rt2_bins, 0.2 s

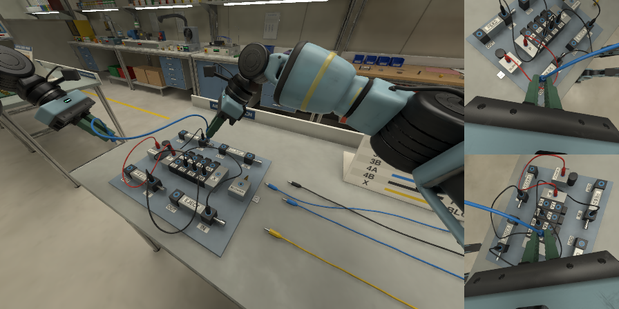R 604 56 183, -2 58 -82, 100 2 -1, 12. L 593 354 179, 1 -59 -81, -100 -1 -1, 12. Base. Head -1 41. Camera 213 -1 427, 76 -1 -65, -1 -100 0

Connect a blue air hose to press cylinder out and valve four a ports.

0 129 129 99 128 128 128 255 130 129 99 128 128 130 255 128 128 128 128 128
